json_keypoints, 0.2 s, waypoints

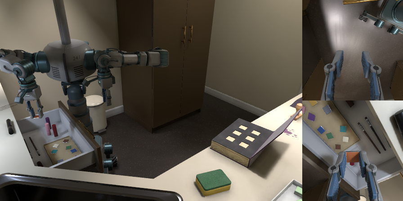R 447 -94 215, 0 1 -100, -11 -99 -1, 25. L 365 220 217, -1 0 -100, -94 -34 1, 36. Base. Camera 1404 284 743, -88 14 -46, 15 99 0
{"right": {"points": [447.0, -95.6, 335.1, 449.2, -71.9, 215.4, 444.4, -116.5, 214.8]}, "left": {"points": [366.7, 219.8, 336.7, 339.1, 210.7, 217.0, 391.8, 229.8, 216.5]}, "base": [0.0, 0.0, 0.000]}

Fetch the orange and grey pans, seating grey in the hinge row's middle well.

{"right": {"points": [425.0, -134.8, 364.7, 424.4, -116.7, 244.8, 422.4, -152.0, 244.7]}, "left": {"points": [396.0, 182.5, 324.2, 369.6, 172.3, 204.3, 422.2, 191.4, 204.1]}, "base": [0.0, 0.2, 0.000]}
